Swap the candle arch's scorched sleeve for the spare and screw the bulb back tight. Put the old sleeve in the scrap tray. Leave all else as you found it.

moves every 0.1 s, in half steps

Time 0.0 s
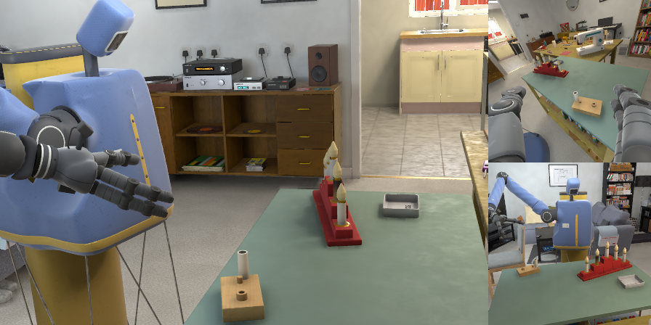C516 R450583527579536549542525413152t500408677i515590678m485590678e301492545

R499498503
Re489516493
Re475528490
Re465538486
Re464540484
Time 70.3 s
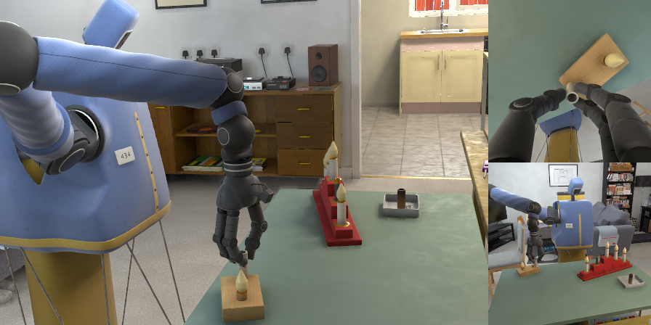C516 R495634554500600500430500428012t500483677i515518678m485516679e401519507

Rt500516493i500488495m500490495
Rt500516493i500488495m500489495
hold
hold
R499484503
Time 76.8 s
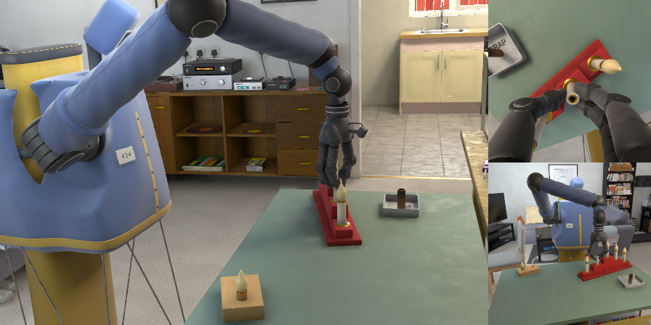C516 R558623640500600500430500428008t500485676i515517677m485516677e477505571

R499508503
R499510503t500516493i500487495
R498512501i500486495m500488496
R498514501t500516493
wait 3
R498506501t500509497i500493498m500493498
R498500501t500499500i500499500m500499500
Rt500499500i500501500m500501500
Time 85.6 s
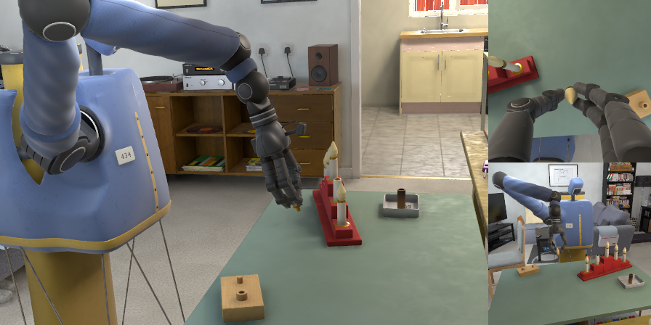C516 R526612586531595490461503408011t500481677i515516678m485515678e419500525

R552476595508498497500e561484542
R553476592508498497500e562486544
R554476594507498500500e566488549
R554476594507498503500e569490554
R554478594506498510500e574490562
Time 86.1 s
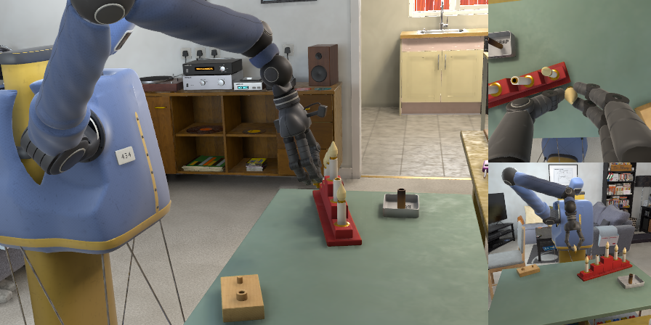C516 R540607610530595496463508408011t500481677i515516678m485515678e437494540

R554478594507500515500e579492571
R556480594507500522500e587494583
R555482593506500525500e590498592
R550488584504500526500e587502594
R541494573500500523500
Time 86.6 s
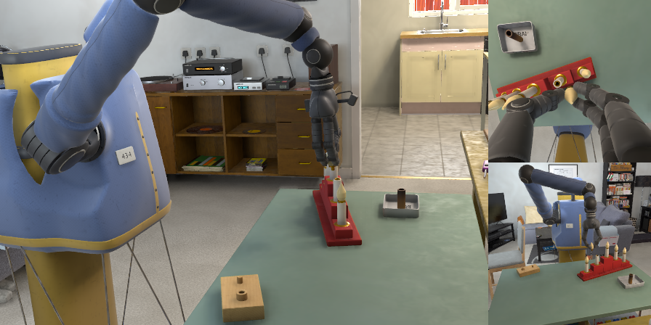C516 R554603633509600500461503408011t500481677i515516678m485515678e459492563

R531504554500500519500
R522512538500500514500
R510514520500500507500
R501514509
R498508501
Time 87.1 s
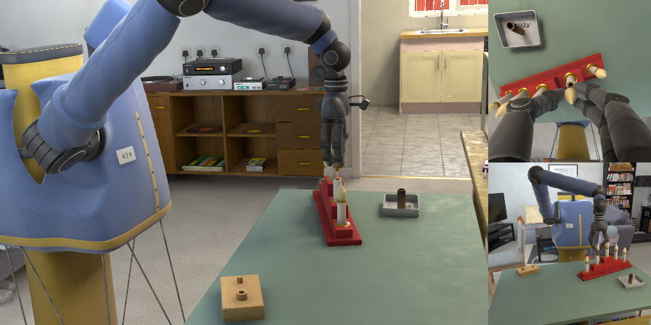C516 R557607640500600500461500408011t500481677i515516678m485515678e470494575

hold
hold
hold
Rt500509497i500491496
hold
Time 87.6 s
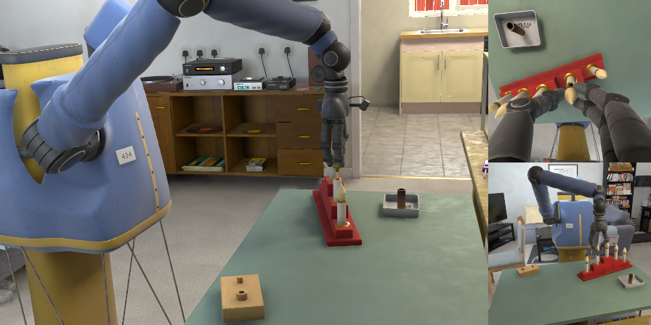C516 R557607640500600500461500408011t500481677i515516678m485515678e470494575

hold
R499500503
R499504503
R499508503
R498508501
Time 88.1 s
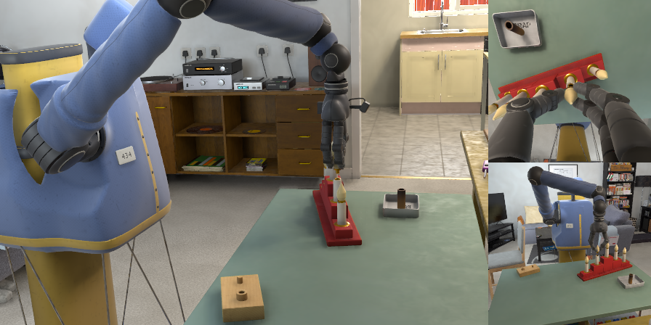C516 R557609640500600500461500408011t500481677i515516678m485515678e470495575

R498508501
R498508501
R499508503
R499506503
R499506503
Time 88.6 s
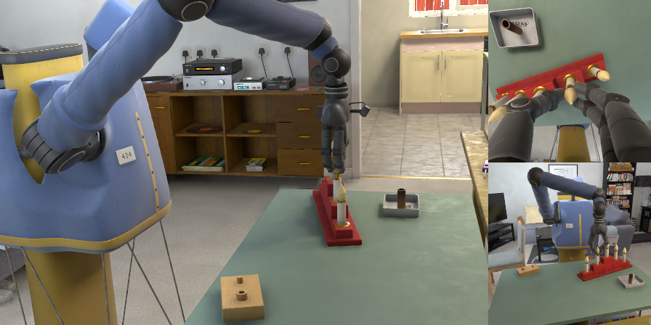C516 R557611640500600500461500408011t500481677i515516678m485515678e471496574

R498508501
R498508501
R499508503
R498506504
hold
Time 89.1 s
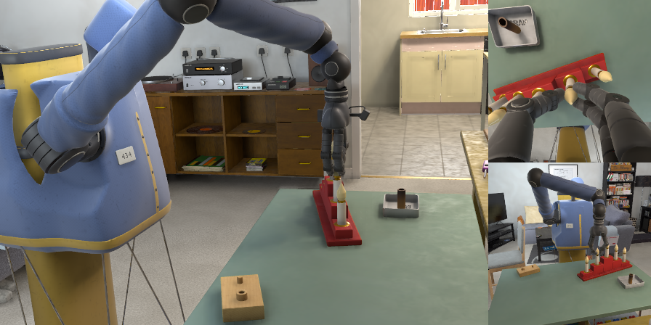C516 R557613640500600500461500408011t500481677i515515678m485515678e472497574

hold
R499500503
hold
R499500503500522500500
R501500502500562500500
R502500499500590500500e514530482
R502500499500602500500
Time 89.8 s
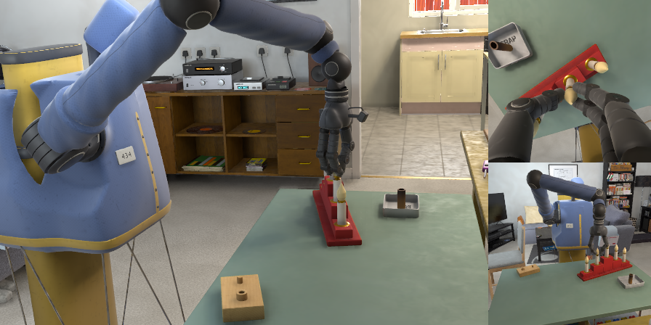C516 R558613640500600500430500428011t500481677i515514677m485515678e474501572

R502500499500604500500i500493498m500493497
R502500499500604500500
R499500498500604500500e514530484
R499500498498604501500
R499500498498604501500
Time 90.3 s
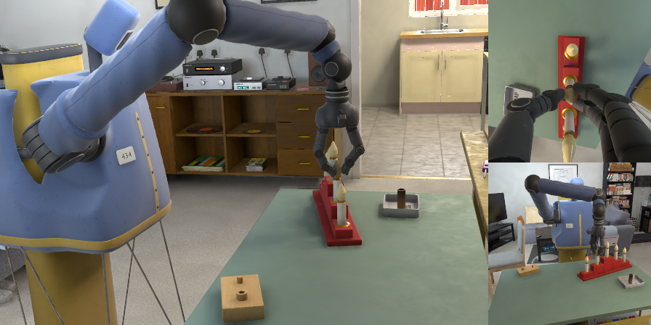C516 R558613639500600500401500513011t500481677i515515678m485515678e477508567

R499500498499604498500
R497500499499602498500e511530484
R497500499500600500500
R497500499498596501500e501500502
R496500500498592501500e496490505
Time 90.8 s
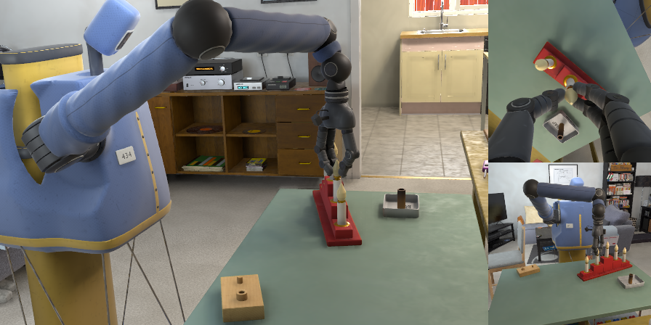C516 R557613639500600500450500586011t500482677i515515678m485515678e479514564

R496500500500592500500
R496500500500592500500e506516491
R496500500500590500500e498494504
R497500502498590501500e499492506
R497500502500590500500
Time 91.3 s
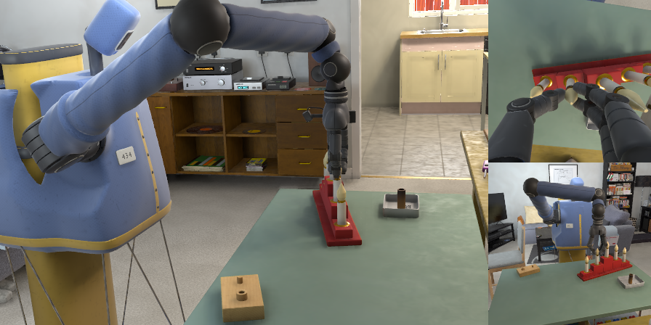C516 R557614639500600500529500596011t500482677i515515678m485515678e478513564

R497500502500592500500e505512497
R497500502500592500500e497492507
R496500505498594501500
R498500504498598501500e510516496
R498500504500600500500e506508499
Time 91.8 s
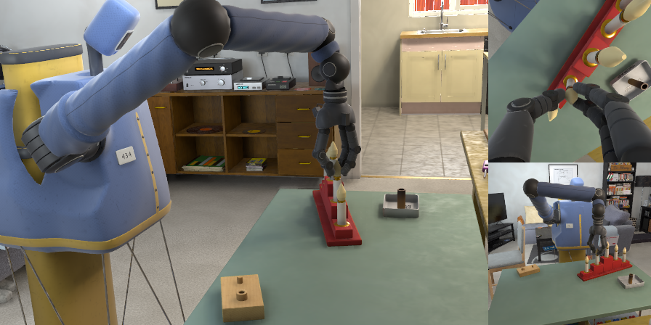C516 R556614639500600500591500542011t500482677i515515678m485515678e479514563

R498500504499596498500e499492506
R499500506499590498500
R499500503500562500500
R499500503e506506501
R499500503498506501500
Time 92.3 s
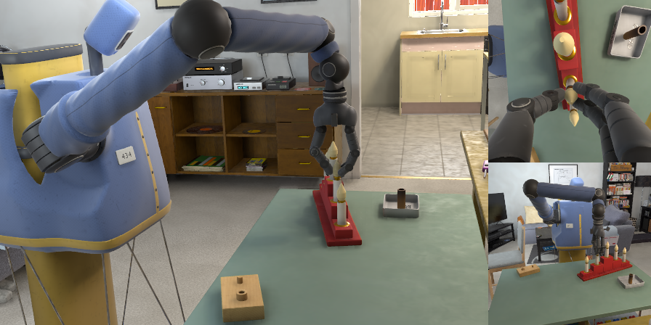C516 R556614639500600500598500481011t500482677i515515678m485515678e479514563

hold
hold
R498500501500502500500t500507497i500494498m500494498e498498501
R498500501500506500500t500503499i500497499m500497499e496490505
R498498501500502500500t500499500i500501500m500501500e494484509
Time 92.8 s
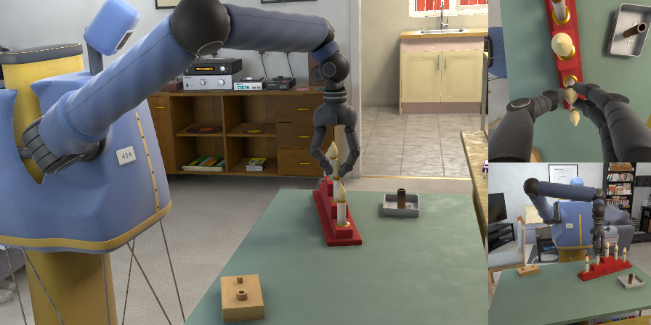C516 R557614639500600500598500478011t500481677i515515678m485515678e478512565

R498498501500492500500t500498500i500502500m500502500e495486508
R498500501500474500500t500497500i500503500m500503500e501500502
R500498500500456500500t500496500i500504500m500505500
R500498500500432500500t500495500i500508500m500507500
R498498501500410500500i500508500
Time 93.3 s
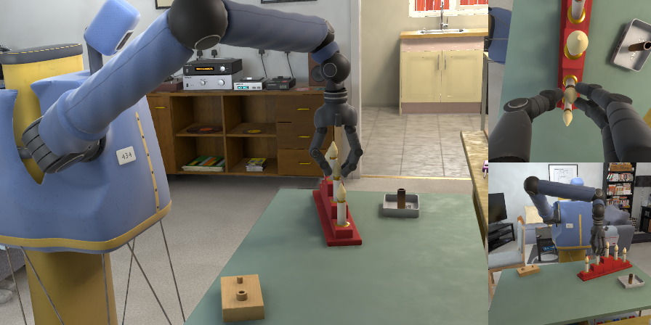C516 R557614639500600500600500509021t500477677i515520678m485520678e477510566

R499496503500398500500t500498500i500505500e491474515
R501496502500396500500i500501500
R499496503500398500500e488472519
R500498500500398500500
R501498502500396500500e488472519
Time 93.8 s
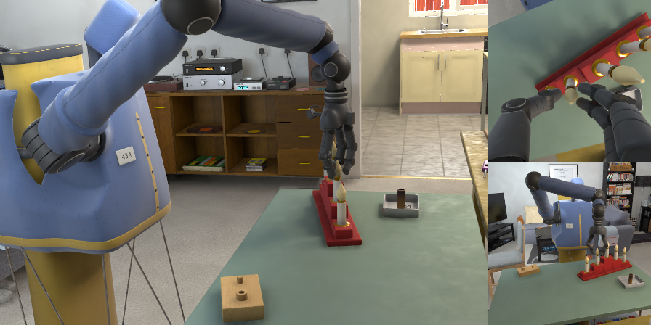C516 R557614639499600500553500585027t500475677i515524678m485524678e474502570

R502498503500396500500
R500498504499398498500e489472524
R499498503500398500500
R499496503500396500500e487470525
R501496502502398499500
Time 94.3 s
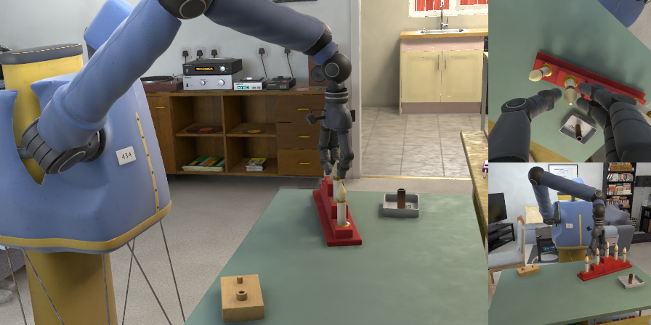C516 R557614639499600500462500593027t500475677i515524678m485524678e470494577

R500498504500396500500e487470529
R501498502500394500500
R500496504500394500500e487470536
R499498506502392499500
R499498506502392499500e486470537
